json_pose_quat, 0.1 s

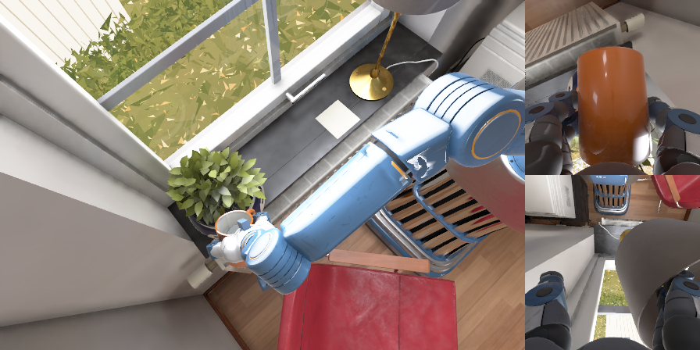R 447 31 518, 0 0 -100, 0 100 0, 115, tips 0 -72 116, 15 70 118, -15 70 118. L 333 749 212, 48 13 -86, 23 94 27, 70, tips 0 48 116, 14 -45 117, -16 -45 117. Camera 194 719 862, 30 -14 -94, -65 -76 -10
{"right": {"position": [0.447, 0.031, 0.518], "rotation": [0.000, 0.000, -1.000, 0.000], "gripper": 0.115, "thumb": [0.000, -0.072, 0.116], "index": [0.015, 0.070, 0.118], "middle": [-0.015, 0.070, 0.118]}, "left": {"position": [0.333, 0.749, 0.212], "rotation": [0.237, 0.145, 0.955, 0.106], "gripper": 0.070, "thumb": [0.000, 0.048, 0.116], "index": [0.014, -0.045, 0.117], "middle": [-0.016, -0.045, 0.117]}}

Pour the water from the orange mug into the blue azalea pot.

{"right": {"position": [0.446, 0.031, 0.518]}, "left": {"position": [0.345, 0.751, 0.216], "rotation": [0.198, 0.154, 0.960, 0.126], "gripper": 0.055, "thumb": [0.000, 0.031, 0.113], "index": [0.014, -0.029, 0.115], "middle": [-0.017, -0.030, 0.114]}}
